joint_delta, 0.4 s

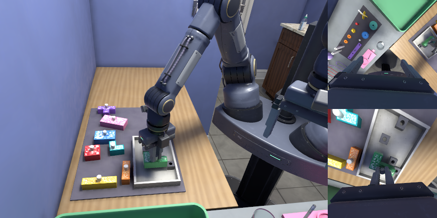R joints -19 45 -31 100 2 38 95, 477 -228 71, 0 0 -100, -99 17 0, 13. L joints -25 19 0 89 -18 81 29, 430 117 334, 0 0 -100, 0 -100 0, 110. Torso joints 537. Base. Camera 871 143 627, -62 -55 -56, -70 71 7

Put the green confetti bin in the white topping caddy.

R508513505499504487497487 B500500500
